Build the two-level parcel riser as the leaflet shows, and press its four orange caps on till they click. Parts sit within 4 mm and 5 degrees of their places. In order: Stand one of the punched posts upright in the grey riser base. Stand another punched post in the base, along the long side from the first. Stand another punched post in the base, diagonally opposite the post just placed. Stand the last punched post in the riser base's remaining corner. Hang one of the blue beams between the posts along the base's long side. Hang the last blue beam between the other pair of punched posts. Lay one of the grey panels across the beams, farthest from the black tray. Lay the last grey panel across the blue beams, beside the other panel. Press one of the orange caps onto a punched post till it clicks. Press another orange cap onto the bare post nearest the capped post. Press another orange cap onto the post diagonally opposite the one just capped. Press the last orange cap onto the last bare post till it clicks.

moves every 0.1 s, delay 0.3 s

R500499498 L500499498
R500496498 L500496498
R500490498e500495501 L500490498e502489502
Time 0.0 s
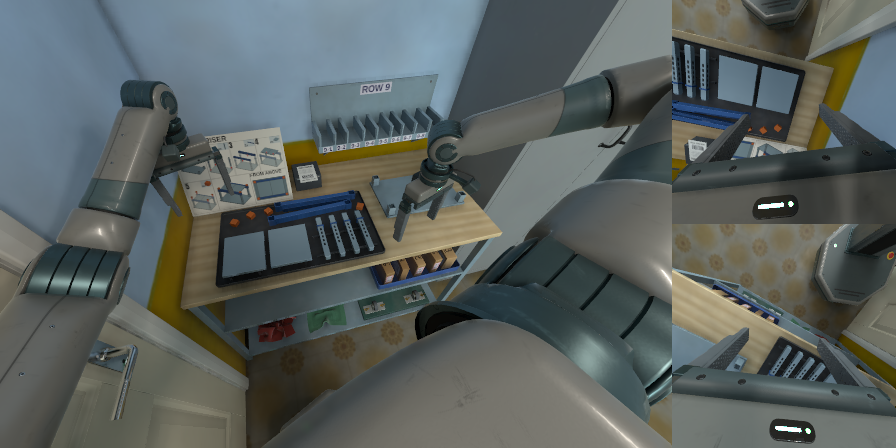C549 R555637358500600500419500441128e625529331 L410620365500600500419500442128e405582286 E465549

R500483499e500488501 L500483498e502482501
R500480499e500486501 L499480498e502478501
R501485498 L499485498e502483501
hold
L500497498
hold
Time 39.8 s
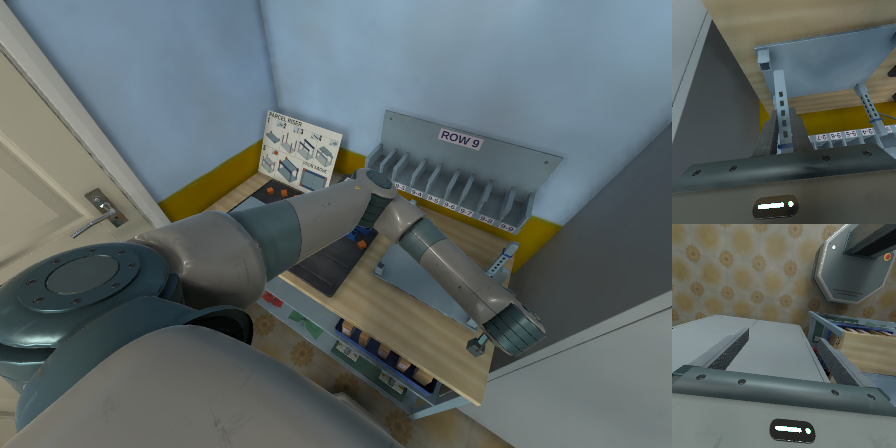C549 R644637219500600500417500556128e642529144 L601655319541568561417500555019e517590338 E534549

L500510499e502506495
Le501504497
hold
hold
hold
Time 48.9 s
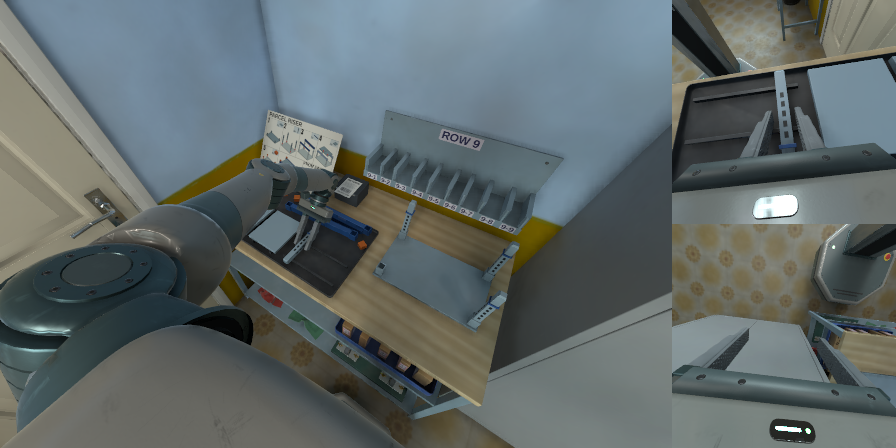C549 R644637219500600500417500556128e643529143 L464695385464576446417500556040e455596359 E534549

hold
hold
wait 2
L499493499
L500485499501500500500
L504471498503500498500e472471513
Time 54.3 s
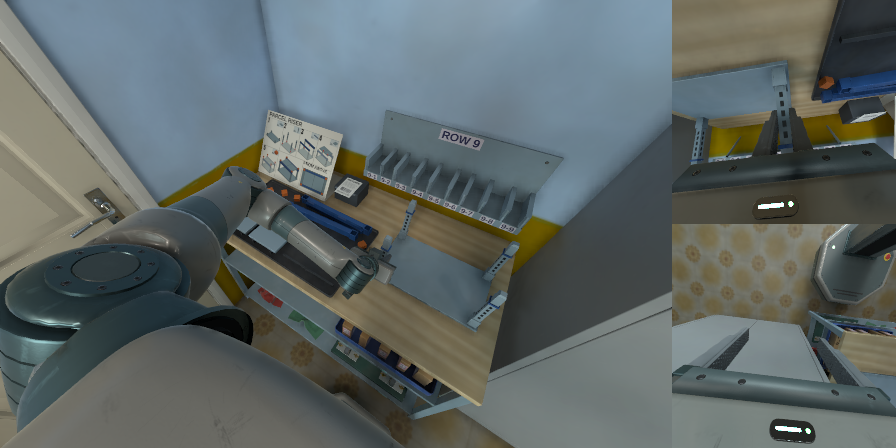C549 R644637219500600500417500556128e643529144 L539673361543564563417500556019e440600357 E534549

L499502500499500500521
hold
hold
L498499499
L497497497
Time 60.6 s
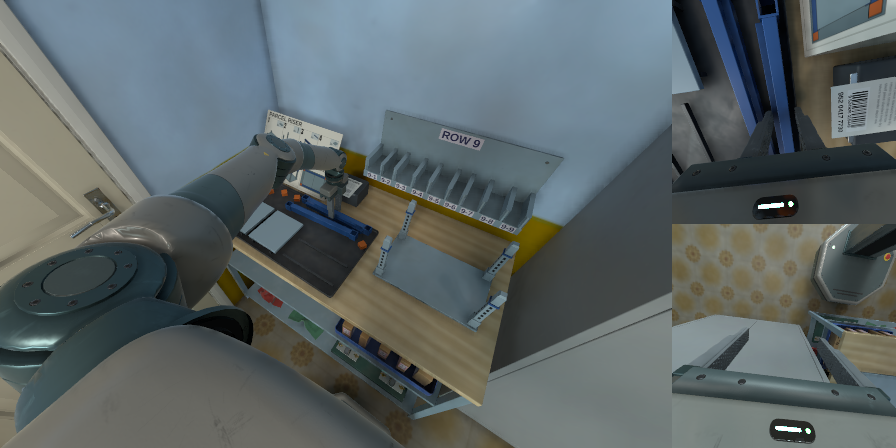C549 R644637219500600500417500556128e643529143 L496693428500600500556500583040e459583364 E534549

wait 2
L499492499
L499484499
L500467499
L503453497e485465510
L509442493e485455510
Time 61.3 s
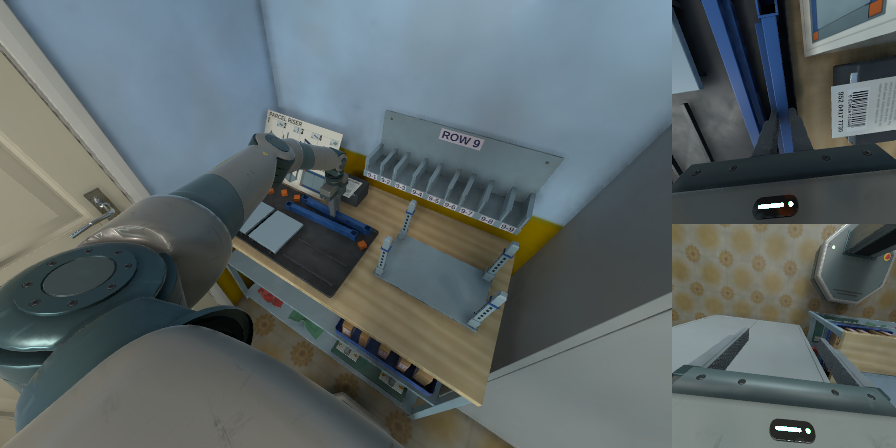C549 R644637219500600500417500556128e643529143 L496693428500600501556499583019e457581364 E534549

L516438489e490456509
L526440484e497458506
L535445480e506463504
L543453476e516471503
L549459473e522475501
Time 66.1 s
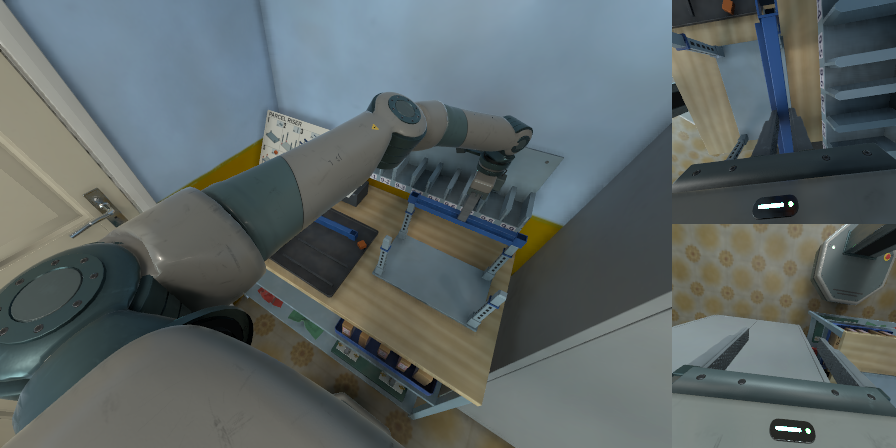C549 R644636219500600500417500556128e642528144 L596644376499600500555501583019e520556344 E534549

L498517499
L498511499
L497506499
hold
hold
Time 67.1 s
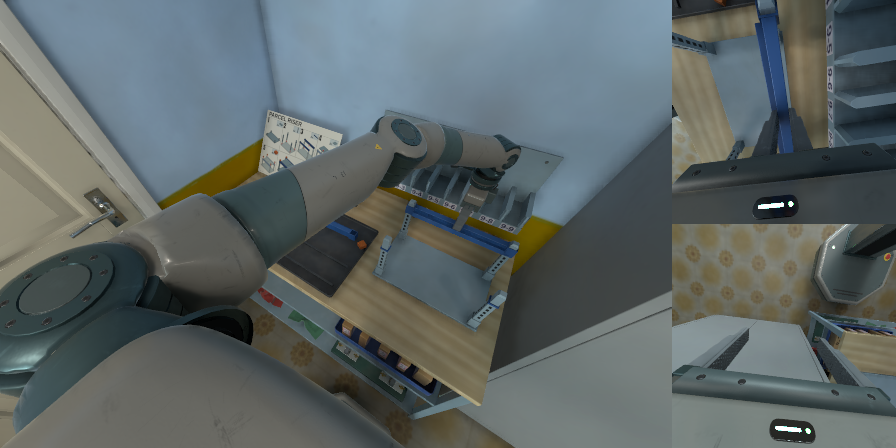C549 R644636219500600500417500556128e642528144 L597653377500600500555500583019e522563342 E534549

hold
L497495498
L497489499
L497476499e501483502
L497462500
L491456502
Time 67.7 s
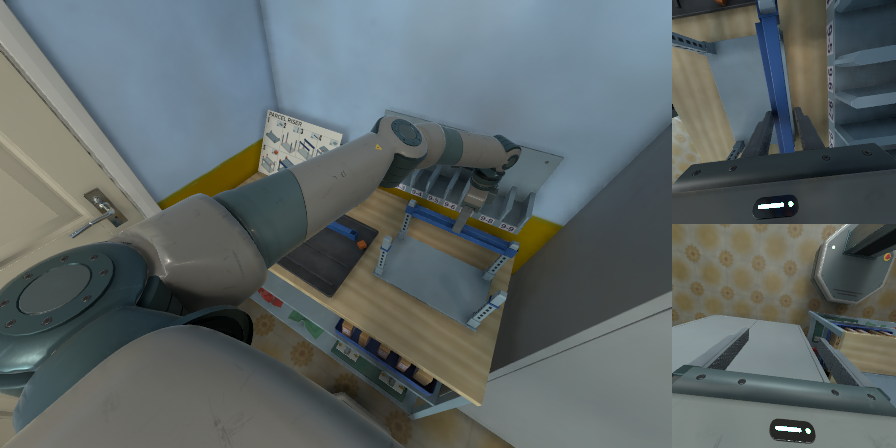C549 R644636219500600500417500556128e642528144 L596653376500600500555500583039e521562342 E534549

L481461506
L466473511
L451488517e457482531
L441499521499499500500e450487532
L435505523e446489530
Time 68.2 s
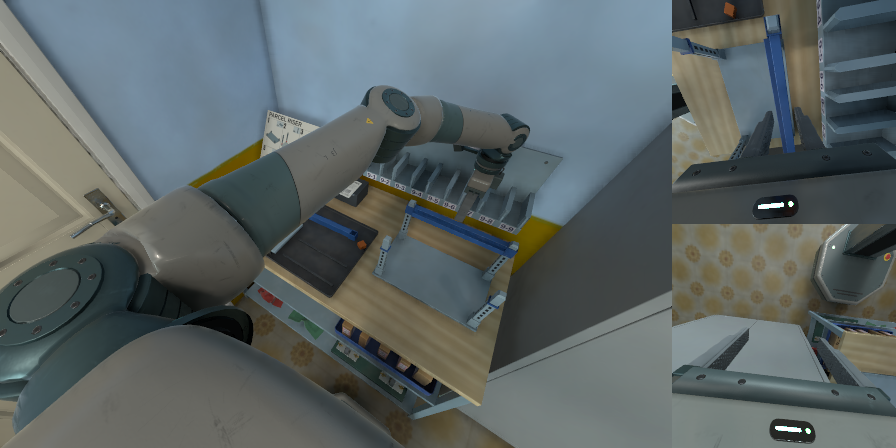C549 R644637219500600500417500556128e642529144 L592639378500600500555500583039e514550349 E534549

L434508523
L433509523500499500500
L434511523
L433513524e448503518
L434515524499499500500e450503514
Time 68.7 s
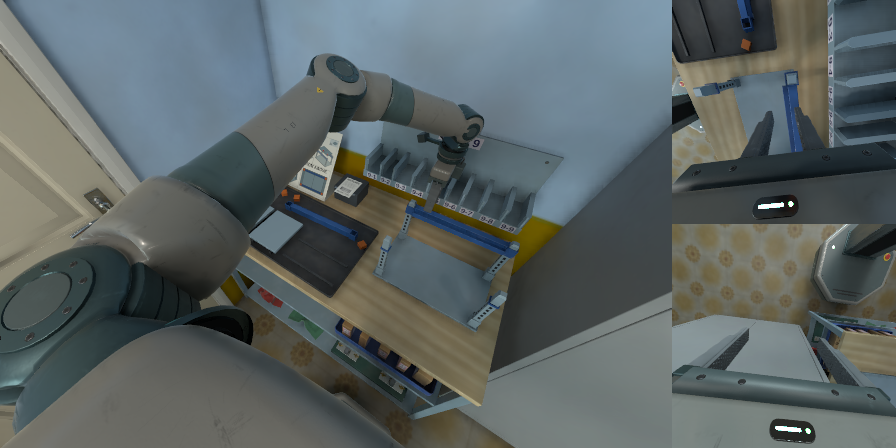C549 R644636219500600500417500556128e642528143 L567640387500600500554500584039e490545361 E534549

L434517524
L435518523500499500500
L435519523
L436521523500499500500e456509505
L436523523
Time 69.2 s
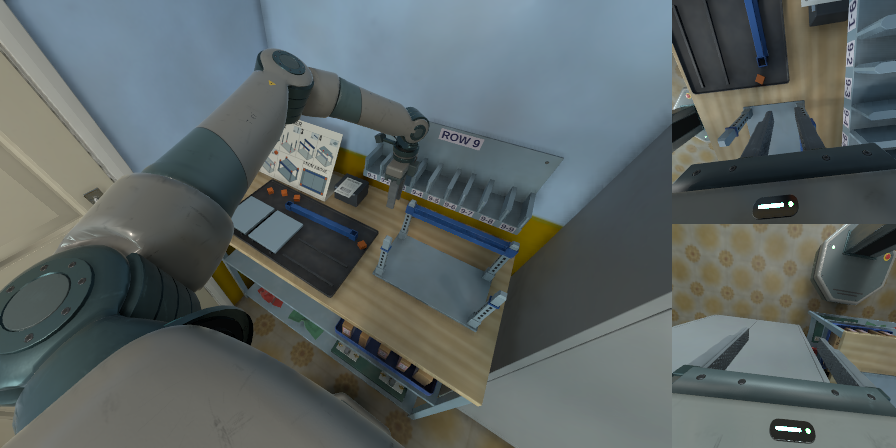C549 R644636219500600500417500556128e642528143 L540647397500600500553500585039e467545367 E534549

L437525522
L438526522500499500500
L438527522e464517499
L438527523e468516498
L439526522500499500500
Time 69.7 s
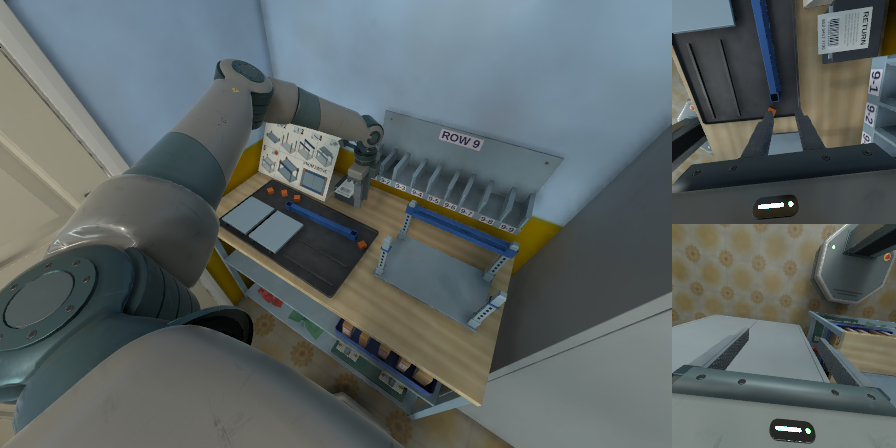C549 R644637219500600500417500556128e643529143 L515657407500600500552500585039e449551369 E534549

L441526521
L448524519
L455521516
L466516512
L477510508
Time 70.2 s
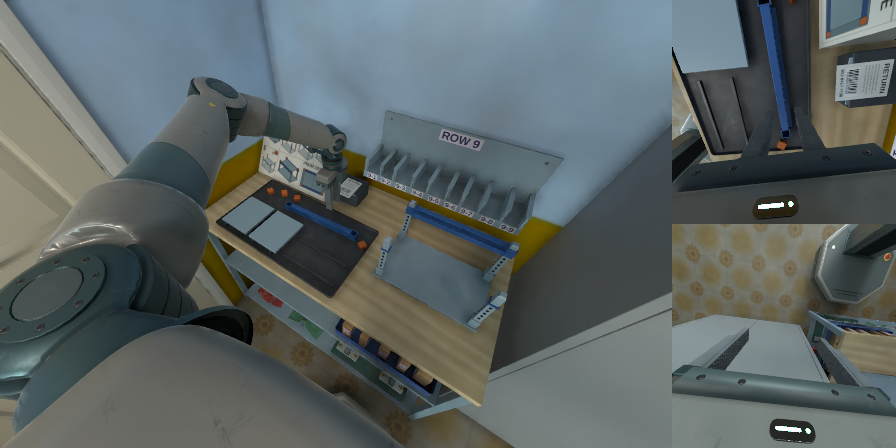C549 R644637219500600500417500556128e643529143 L491669416500600499551501586039e435558367 E534549

L486506504
L493502502501499500500
L496500500e504499502
hold
L499499499
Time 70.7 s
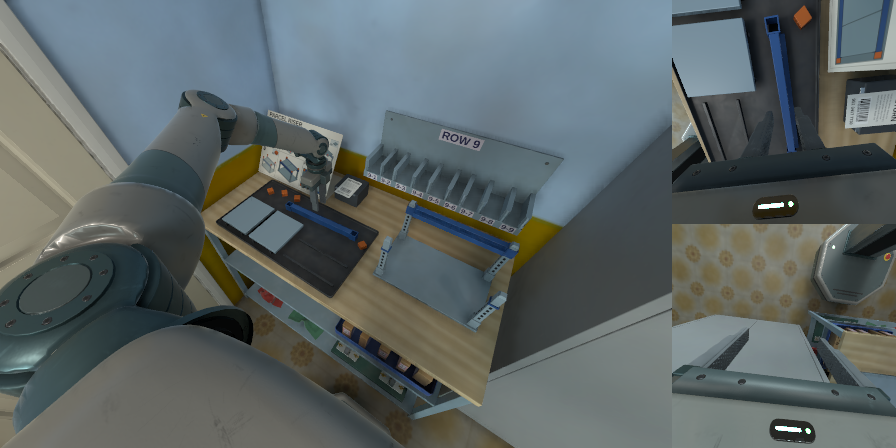C549 R644637219500600500417500556128e643529143 L481673419500600499551500586039e431562366 E534549

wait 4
L500499499
L501500499
hold
hold
hold
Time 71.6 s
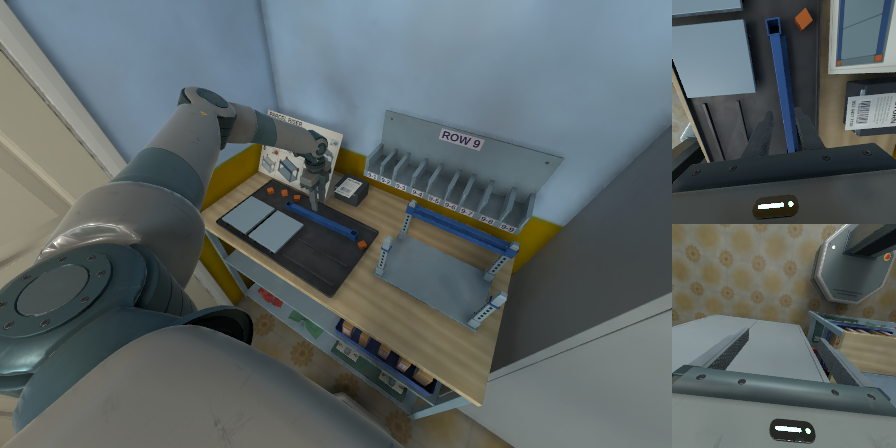C549 R644637219500600500417500556128e643529143 L481673419500600500551500586039e431560366 E534549

L500504499
L500509500
L500519500
L499526500500501500500
L499532500
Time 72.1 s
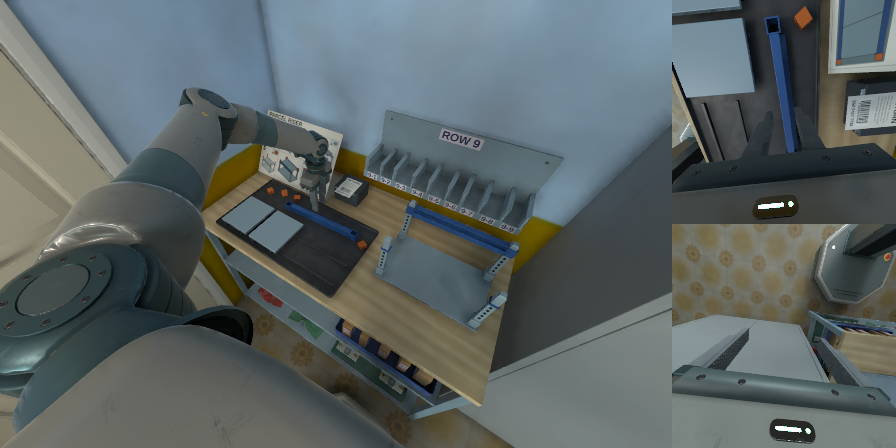C549 R644637219500600500417500556128e643529144 L481675419500600500551500586039e432561366 E534549

L499533500
L499531500
L499528499
L499521499
L500514499e511509499
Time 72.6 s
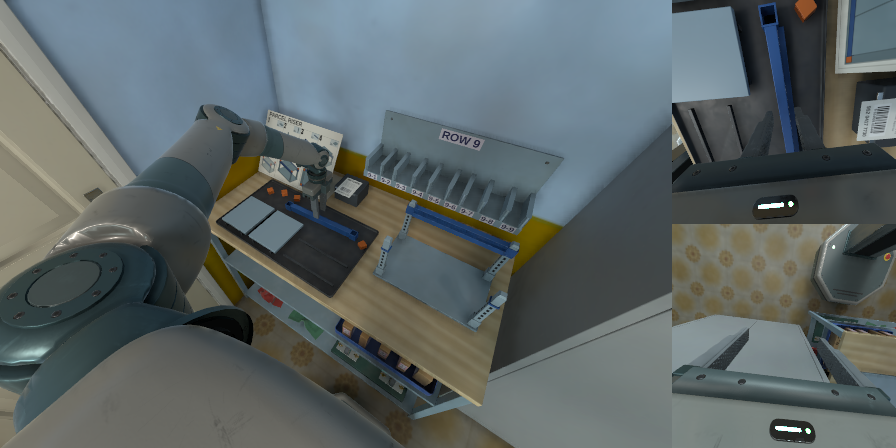C549 R644637219500600500417500556128e643529143 L481687420500600499551501586039e437571366 E534549

Le508505500
hold
hold
L499500499500500500461
hold
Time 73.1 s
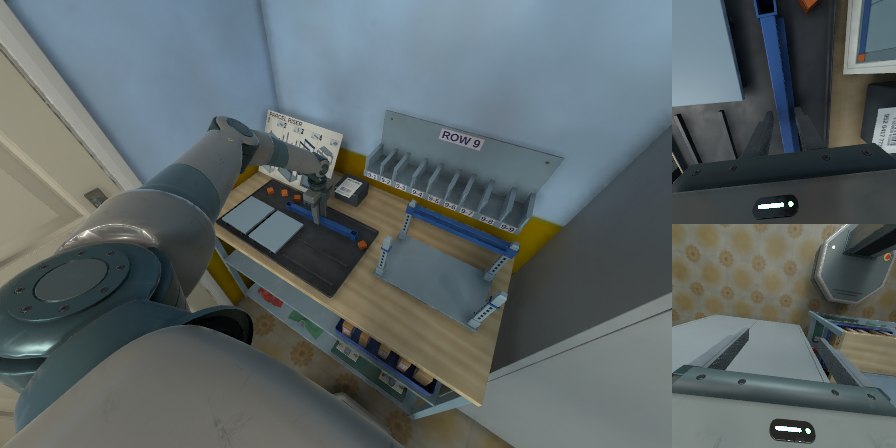C549 R644637219500600500417500556128e643529143 L481693420500600500551500586039e439575365 E534549

hold
hold
L499499499
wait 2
L499492499
L499483499
L501465499
L503450496e486465504
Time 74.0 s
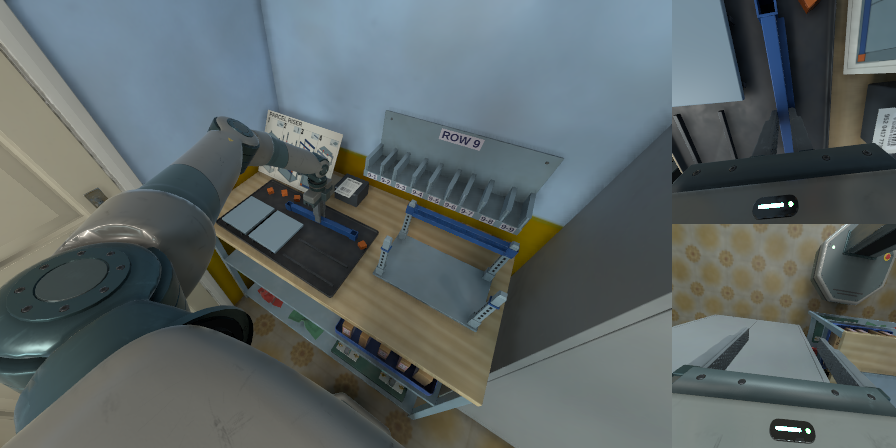C549 R644637219500600500417500556128e643529143 L481693420500600500551500586019e439574365 E534549

L510439490
L517436482
L526440474500501500500
L533446467e495472501
L540455461e501478501
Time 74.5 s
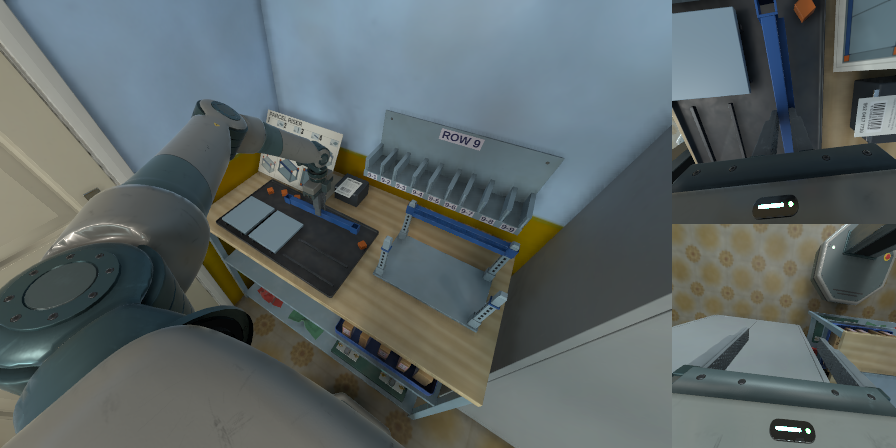C549 R644636219500600500417500556128e643529143 L483677418500600500551500586019e433561366 E534549

L544461458499501500500
L546466455
L547467455
L547469454500501500500e526481503
L547469454500501500500e531481503
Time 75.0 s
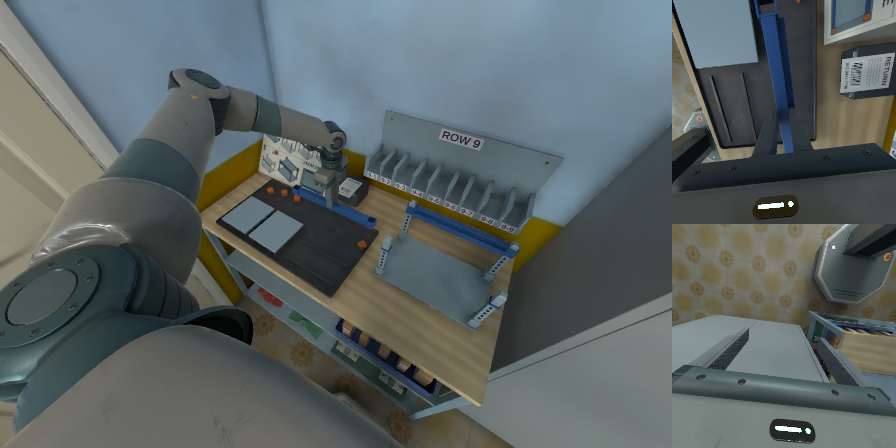C549 R644637219500600500417500556128e643529143 L498657404500600500552500585019e433550367 E534549

L547470454e532481502
L547470454499501500500e534482501
L547471454e537483500
L547472453e541484499
L548476452500501500500e544487498
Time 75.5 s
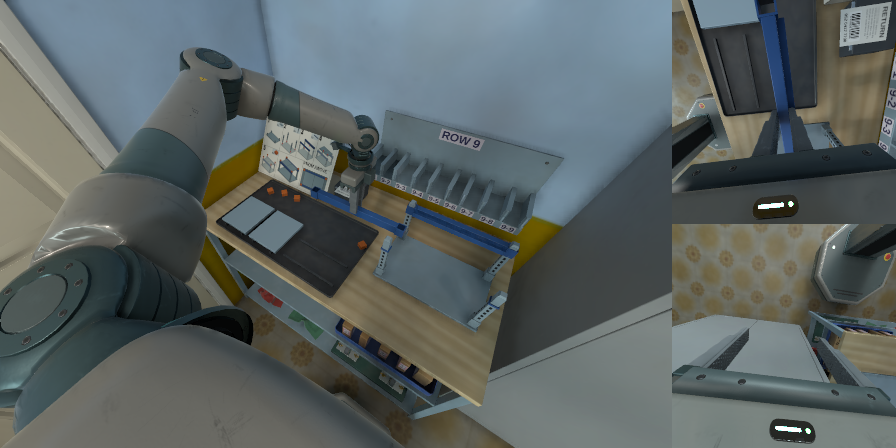C549 R644637219500600500417500556128e643529144 L518645386499600500553500585019e444542368 E534549

L549479452e548487496
L550484451e552490494
L550489451500501499500e554494492
L550494451e555497490
L550497451499502499500e556501488
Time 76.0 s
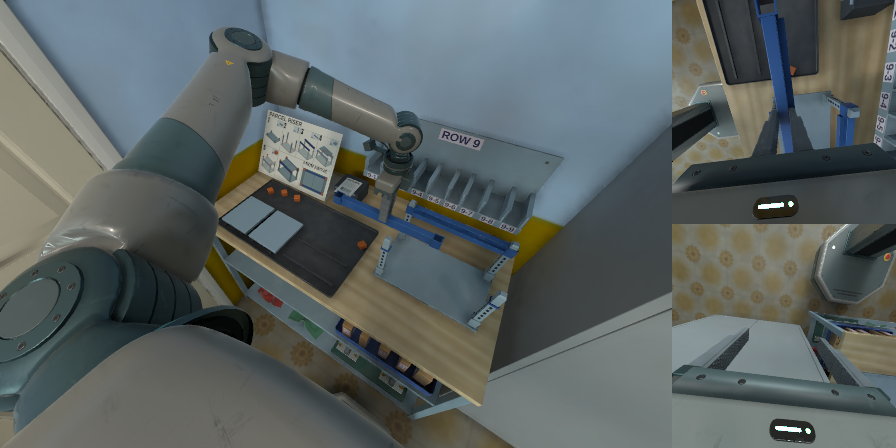C549 R644637219500600500417500556128e643529144 L539635367499600500554500584019e462536367 E534549

L549499452e558502485
L547502454
L539507461
L529512470
L517512481
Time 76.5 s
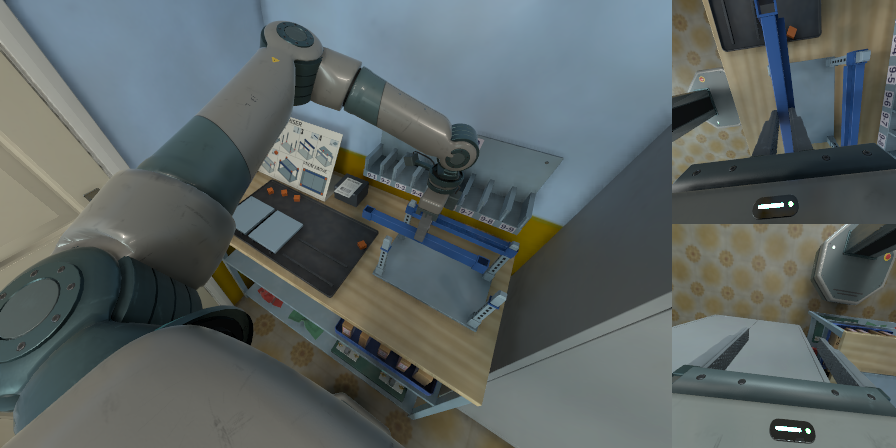C549 R644637219500600500417500556128e642529144 L560634347499600500555501583019e485535362 E534549

L508511491
L501507496
L499504499
hold
hold
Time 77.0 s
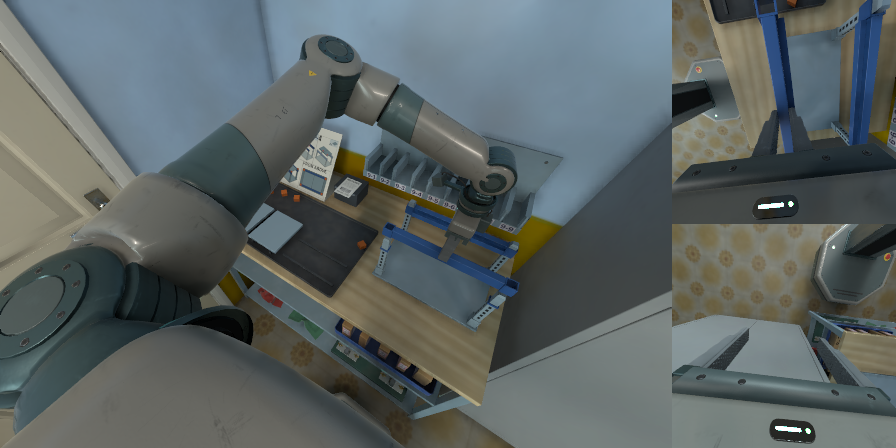C549 R644637219500600500417500556128e642529144 L570639337499600499556501583019e494539359 E534549

hold
hold
hold
hold
hold
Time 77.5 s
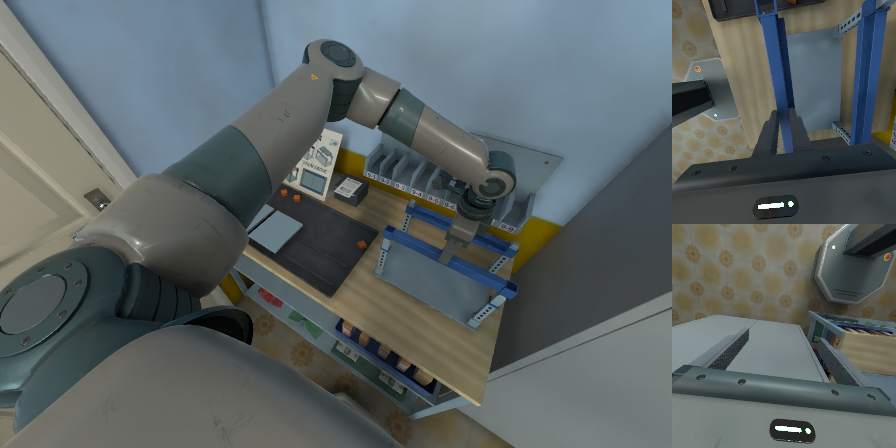C549 R644637219500600500417500556128e642529144 L570640337500600499556501583019e494540359 E534549

L497498500
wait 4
L497498501
L493498503 B500498497
L488498506501499500500 B500495494
L483499508501498500500 B501492492
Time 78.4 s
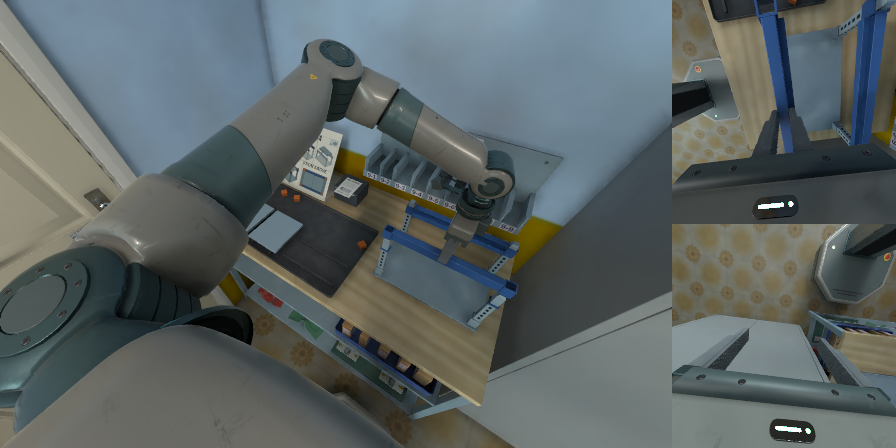C549 R644637219500600500417500556128e642529144 L570640337500600499556501583019e494540359 E534549

L479498511501497500500e482498507 B501490490
L473499515500497500500e475497509 B500488487
L468498517500497500500e470496510 B500486485
L464498518500496500500e468497510 B501485484
L462498519500496501500e465498510 B501485483
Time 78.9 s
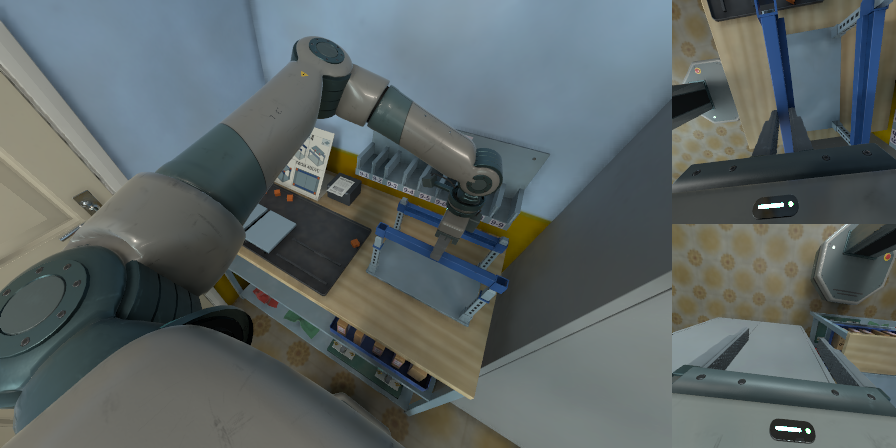C549 R644637219500600500417500556128e642529143 L563640341500600500553500584019e487539361 E534549

L462499519500496501500e465498509 B501485483
L463499519500496500500e464498508 B501485484
L464498517500496500500e465498507 B501486485
L467498515500496500500e470499505 B500488486
L470498512500496500500e473500504 B500489488
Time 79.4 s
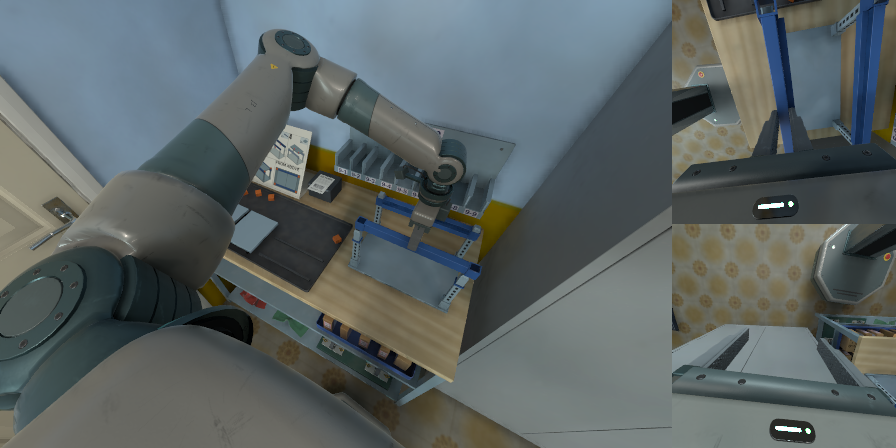C549 R644637219500600500417500556128e642529144 L549640349500600500549500587019e473538366 E534549

L475499510e480499502 B500491491
L480499508500498500500 B500494493
L487499505 B500497496
hold
hold
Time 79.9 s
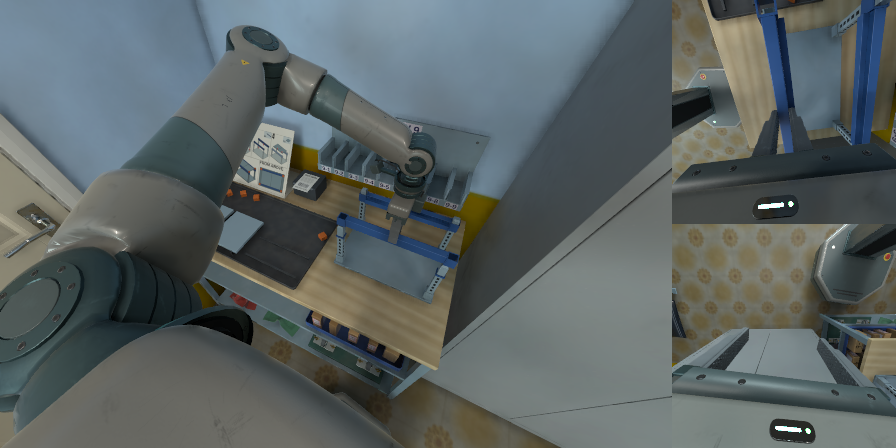C549 R644636219500600500417500556128e642528144 L538639354500600500545500590019e461536368 E534549

hold
hold
hold
hold
hold
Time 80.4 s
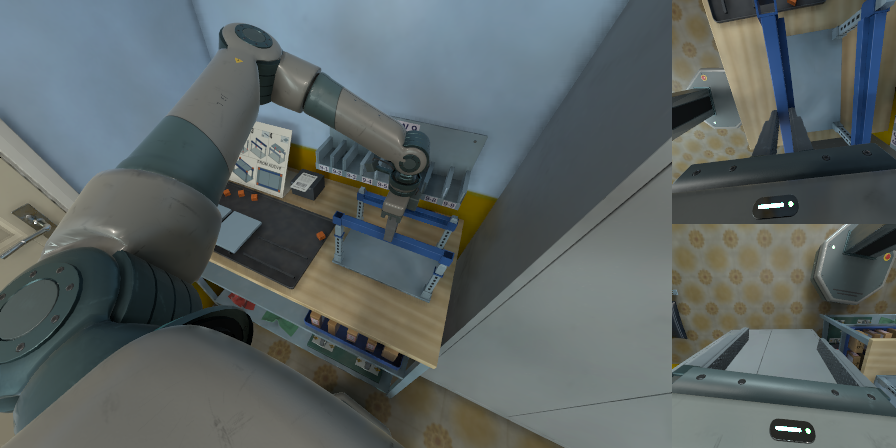C549 R644636219500600500417500556128e643528143 L536639355499600500544500590019e460536367 E534549

hold
L499504500
L500509499
L500516499
L499521499
L499525499
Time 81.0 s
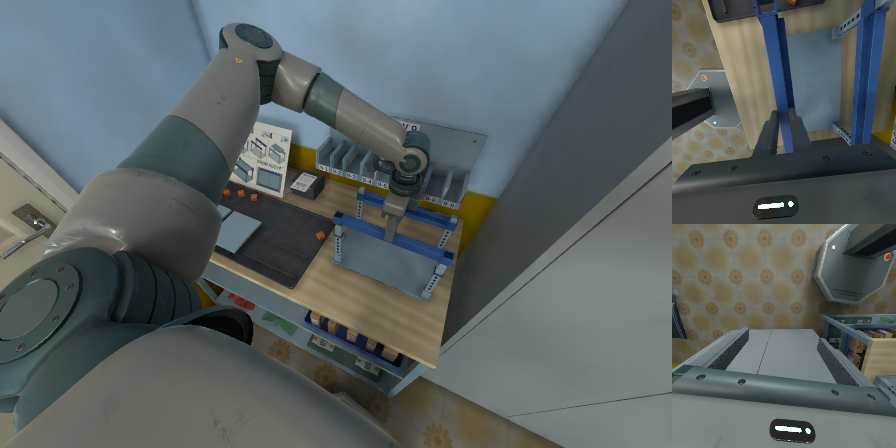C549 R644636219500600500417500556128e642528144 L537640355499600500544500590019e460537367 E534549

L498526500
L498522500
L498516500
L499509499
hold
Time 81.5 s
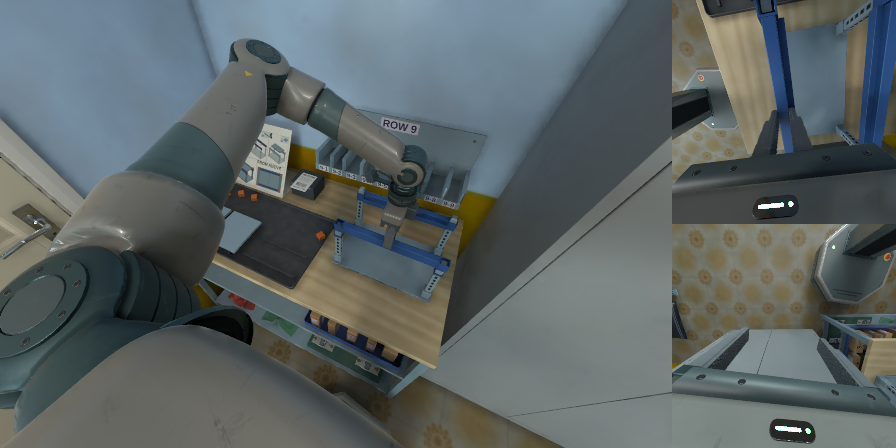C549 R644636219500600500417500556128e642528144 L537650355499600500544500590019e462544368 E534549

hold
L498499500
hold
hold
hold
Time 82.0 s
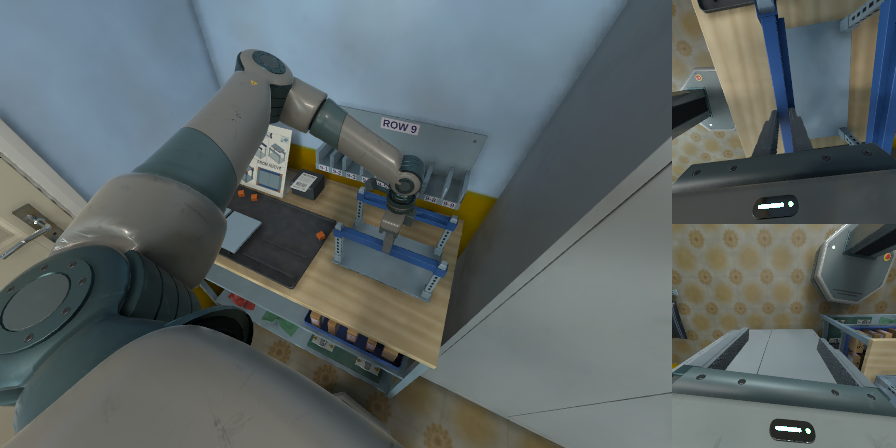C549 R644636219500600500417500556128e642528144 L537653354500600500544500590019e463545368 E534549

L498499500500500500520
hold
hold
hold
L499499499
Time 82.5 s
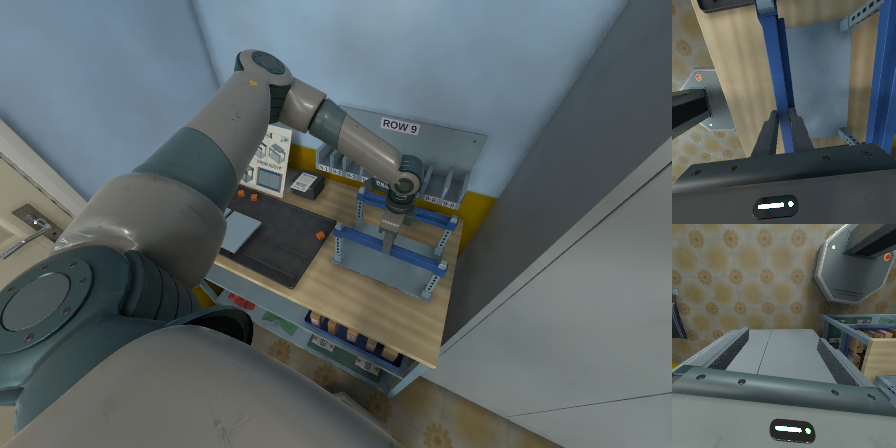C549 R644636219500600500417500556128e642528144 L537653355500600500544500590039e462546368 E534549

L499493499e503493499
L499485499
L498470500
L496460500501499500537
L489459503503497501500
L479467506506494502500
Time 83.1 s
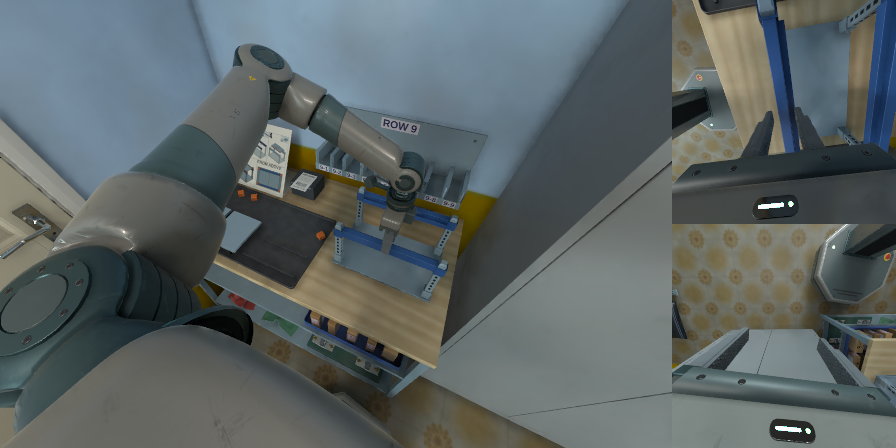C549 R644636219500600500417500556128e642528144 L537649355500600500544500590039e462542368 E534549

L467482511510490503500e484480498
L456495514513487505500
L450504516516485505500
L447507517517484506500e483504501
L446509517517484506500e481514502
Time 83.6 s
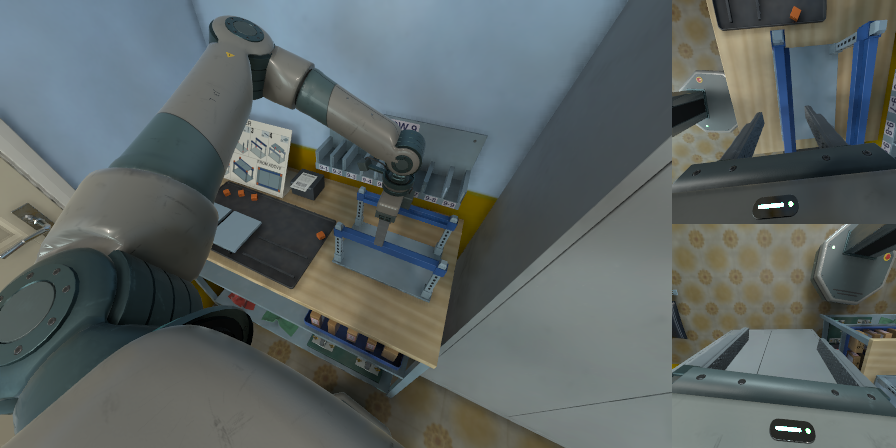C549 R644636219500600500417500556128e642528144 L528638358496599510535492593076e455533367 E534549

L446509517517484506500e480519503
L446510516517484506500e479525503
L446510516517484506500e478527503
L446512516517484506500e478533502
L445512516517484506500e478532501
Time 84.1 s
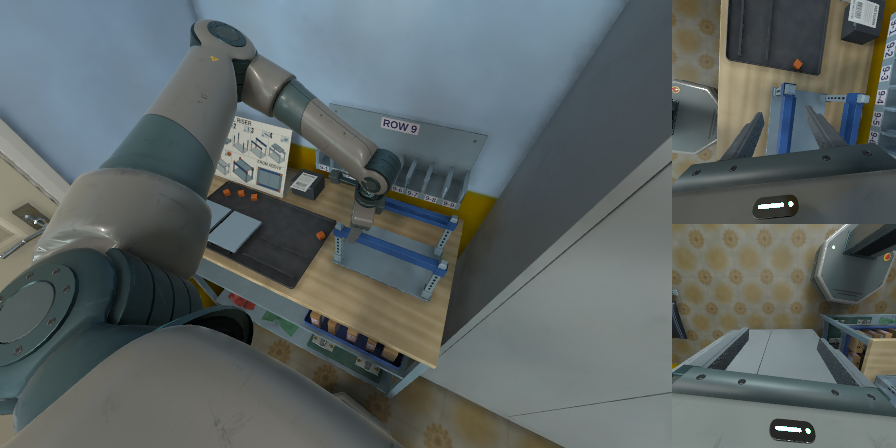C549 R644636219500600500417500556128e642528144 L506641365484594531515471595076e446537368 E534549

L445513516517484506500
L445513515517484506500
L445514515518484506500
L446515514518484506500
L445517514517484506500e493523498
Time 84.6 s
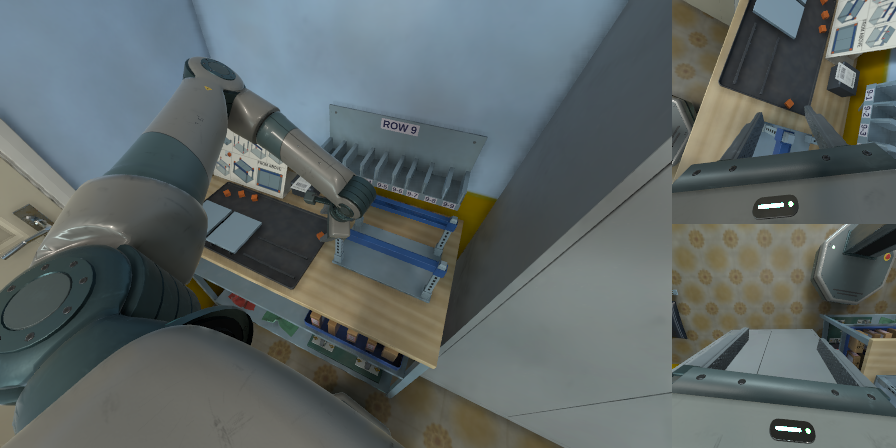C549 R644637219500600500417500556128e643529144 L484648371467582546497450587076e438550368 E534549

L445518514517484506500e493523498
L445518514517484506500e493525497
L445519513517484506500e492525497
L445520512517484506500e493527496
L446521512517485506500e492528495
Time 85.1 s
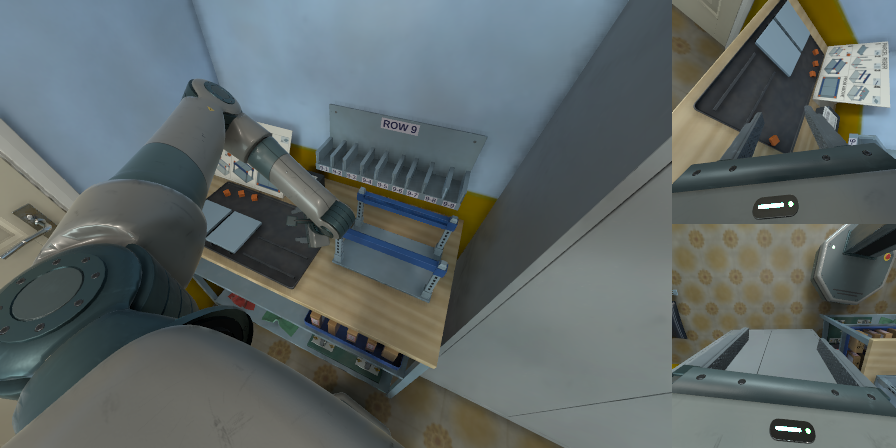C549 R644636219500600500417500556128e643528144 L462654377449566555484430569076e433559367 E534549

L445521512517485506500e495527495
L445522511517484506500e494528494
L446523511517484506500e494530493
L446523510517484505500e495531492
L448522510516485505500e496529492
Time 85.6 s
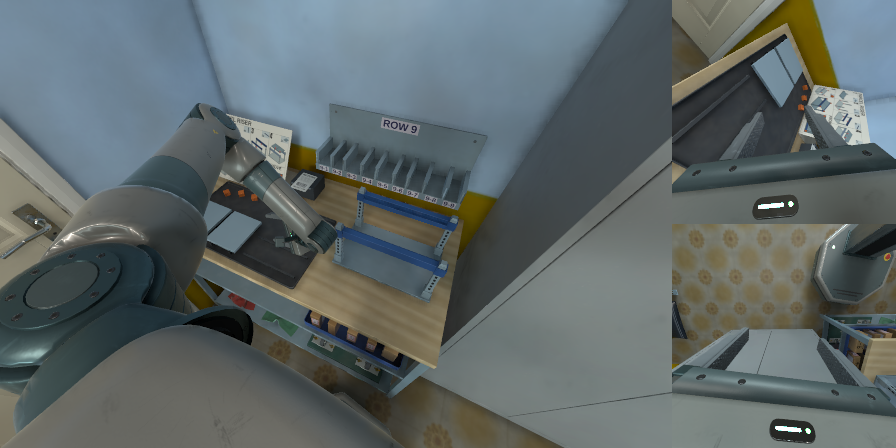C549 R644636219500600500417500556128e643528144 L440663383431547555478414545076e430570365 E534549

L451521509515486505500e497527492
L458518507513488504500e499524493
L466515506511490503500
L476511504508493502500
L484507502505496501500
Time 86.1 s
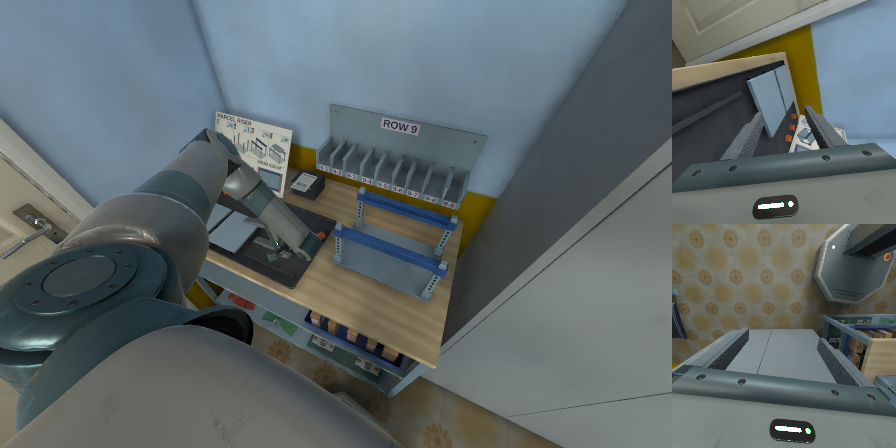C549 R644636219500600500417500556128e643528144 L419672387417529547478405520076e428582362 E534549

L491504501503498501500
hold
hold
hold
hold
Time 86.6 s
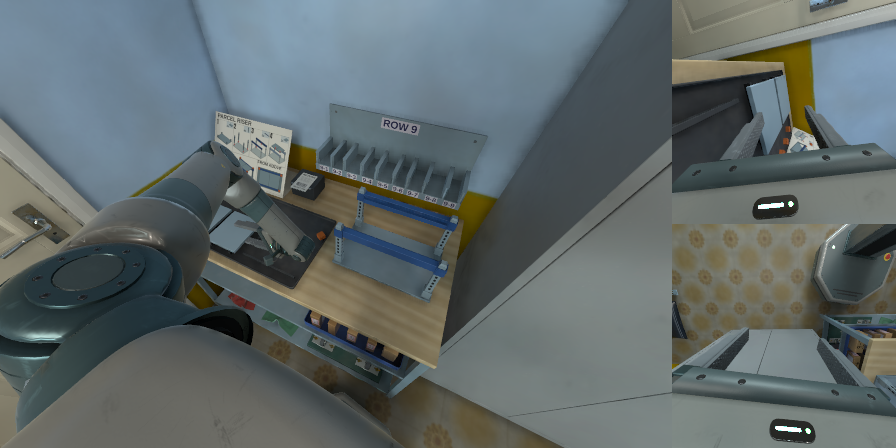C549 R644636219500600500417500556128e643528144 L412676388413523543479403510076e428586360 E534549

hold
hold
L500500499
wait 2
L499505501
L497511503
L495519505500499499500
L494523507
L491521508
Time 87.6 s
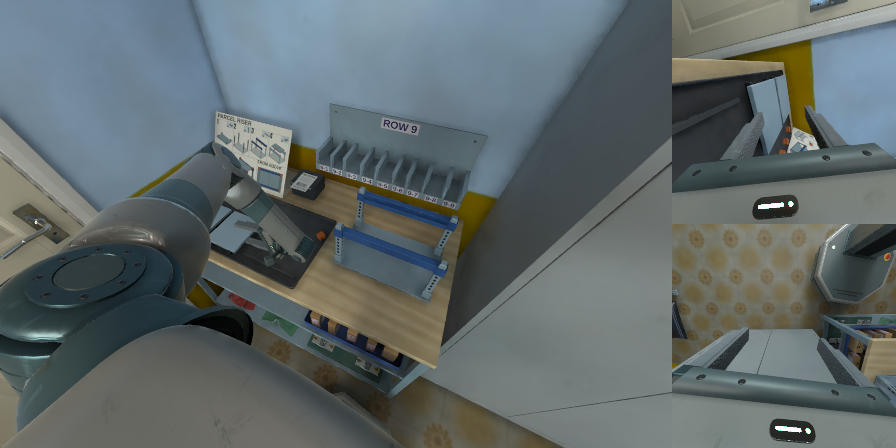C549 R644636219500600500417500556128e643528144 L412677388413523543479403510076e429588360 E534549

L488516507e495515493
L486510507e490510494
L484505506
L486501506
L489500505
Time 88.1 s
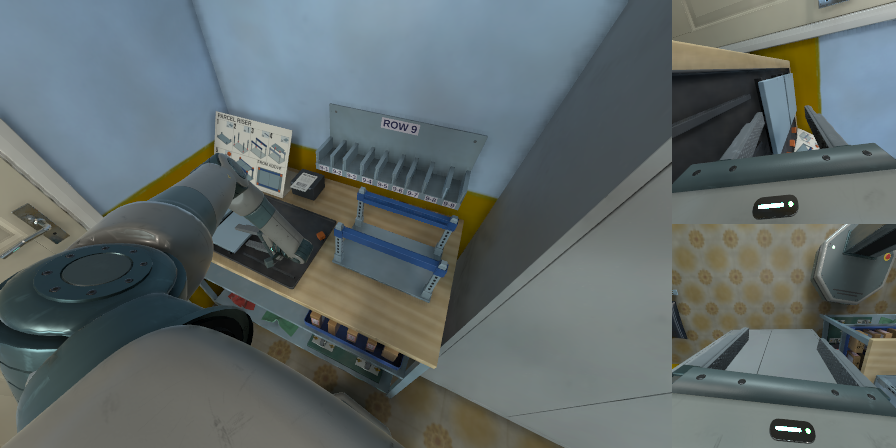C549 R644636219500600500417500556128e643528144 L408685391412524542479403510076e429593358 E534549

L493500503
hold
L498500500
L499500499500500500480
hold
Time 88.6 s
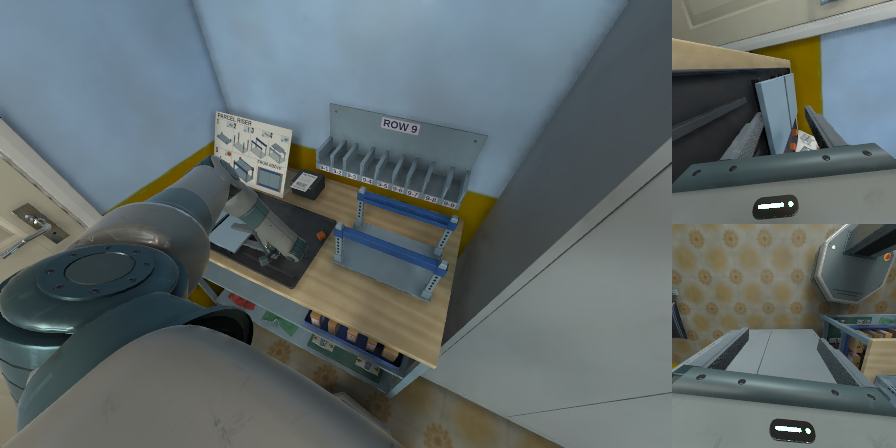C549 R644636219500600500417500556128e643528144 L405685394413524543479403510076e426593357 E534549

hold
L499499500
L499499500500500500479
hold
L499499499501500500482
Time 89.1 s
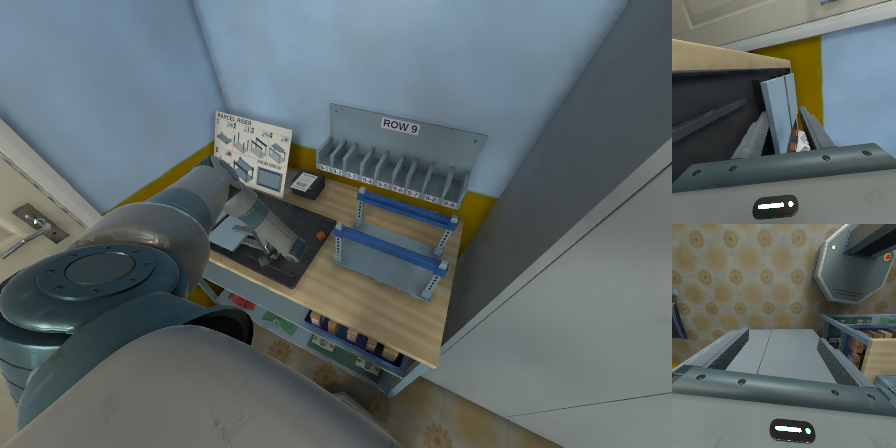C549 R644636219500600500417500556128e643528144 L405685393413524542479403510056e426593357 E534549

hold
hold
L500499500500500500500
L500499500500500500482
hold
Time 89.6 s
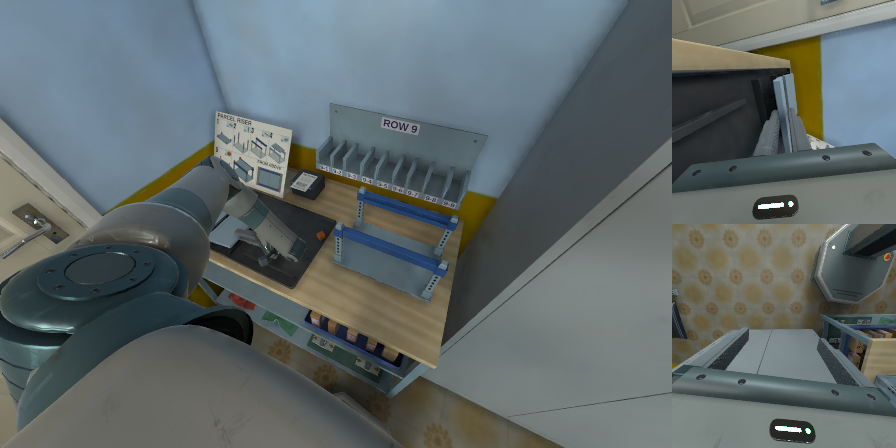C549 R644636219500600500417500556128e643528144 L404685393413523543479403510017e426593357 E534549

hold
L499499499
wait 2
L499492499
L500483499
L503466500500503501500
L507454502500506501500e484467507
